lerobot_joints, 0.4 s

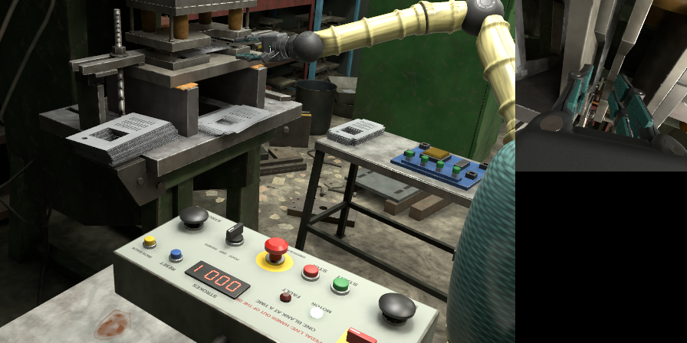R joints 143 35 37 98 35 38 15, 976 -254 1041, 98 -4 -18, 17 -1 98, 37. Torso joints 320. Base. Camera 71 1078 1371, 48 -77 -42, -83 -55 6
{"j1.pos": 142.9, "j2.pos": 34.7, "j3.pos": 37.1, "j4.pos": 97.9, "j5.pos": 35.2, "j6.pos": 38.5, "j7.pos": 14.9, "grip.pos": 33, "t1.pos": 319.9, "forward.pos": 0.0, "left.pos": 0.0, "turn_left.pos": 0.0}

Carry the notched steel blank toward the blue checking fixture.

{"j1.pos": 136.8, "j2.pos": 30.7, "j3.pos": 37.7, "j4.pos": 87.6, "j5.pos": 35.1, "j6.pos": 33.8, "j7.pos": 14.9, "grip.pos": 15, "t1.pos": 320.0, "forward.pos": 0.0, "left.pos": 0.0, "turn_left.pos": 0.0}
